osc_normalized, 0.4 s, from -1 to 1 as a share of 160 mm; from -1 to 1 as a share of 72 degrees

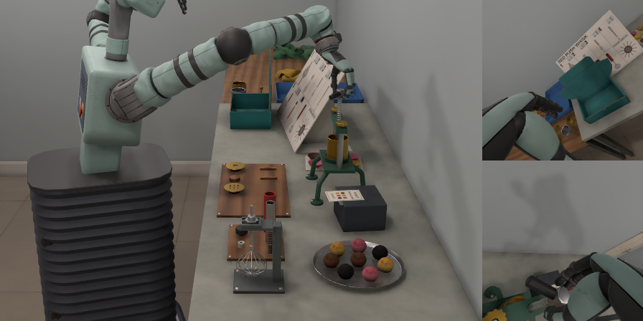R 620 -342 284, -2 -1 -100, 31 -95 0, 29, tips 11 18 104, 18 59 105, 3 61 105. L 294 399 390, 0 0 -100, -100 0 0, 81, tips 13 10 103, 18 -89 104, 3 -90 105. Base. Camera -130 -1968 827, 25 89 -39, 96 -28 -1

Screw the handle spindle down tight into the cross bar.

[0.002, 0.000, 0.079, 0.000, 0.000, 0.000, 0.24, 0.000, 0.000, 0.000, 0.000, 0.000, 0.000, 0.000, 0.000, 0.000, 0.000, 0.000, 0.000, 0.000, 0.000, 0.000, -1.00, 0.000, 0.000, 0.000, 0.000, 0.000, 0.000, 0.000, 0.000, 0.000, 0.000, 0.000, 0.000]
